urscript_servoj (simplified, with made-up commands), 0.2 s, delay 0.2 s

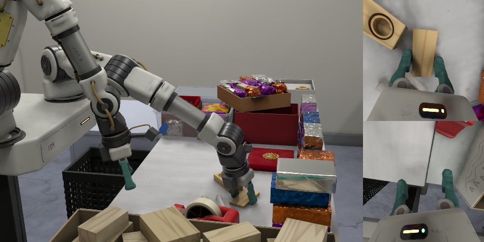R joints 1 15 13 142 -8 11 -4, 351 -110 134, 19 8 -98, 39 -92 1, 72. L joints -36 85 -41 51 27 49 71, 607 70 16, 18 29 -94, 85 -52 0, 44. Torso joints 636. Camera 710 -1063 605, -22 92 -31, 97 22 -2
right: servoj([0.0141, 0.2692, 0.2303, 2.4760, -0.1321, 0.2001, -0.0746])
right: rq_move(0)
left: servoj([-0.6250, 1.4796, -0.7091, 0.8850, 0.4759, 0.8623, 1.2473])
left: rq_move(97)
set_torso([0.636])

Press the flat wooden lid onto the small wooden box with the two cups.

right: servoj([0.0152, 0.2684, 0.2312, 2.4759, -0.1314, 0.2009, -0.0754])
left: servoj([-0.6363, 1.4344, -0.7102, 0.9284, 0.4697, 0.8659, 1.2266])
left: rq_move(154)
